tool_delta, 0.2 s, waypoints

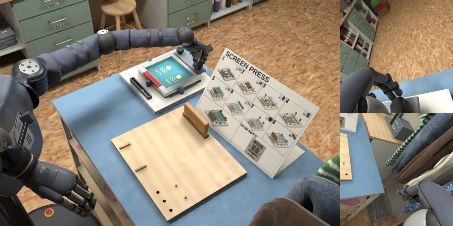R -236 734 425, 0 100 0, 99 0 -15, 96, tips 15 -12 123, 21 106 124, 4 106 125, -13 107 122, -28 104 102. L 132 984 1239, 0 100 0, -56 0 -83, 38, tips 15 -20 125, 24 -73 126, 6 -73 126, -10 -40 66, -21 -39 60. Base. Camera 1933, 0 72 69, 100 0 0

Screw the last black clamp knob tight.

R500501500t500500500 L500500500500500503478t500494500i500509500m500506500r500500499l499499499 B500500500
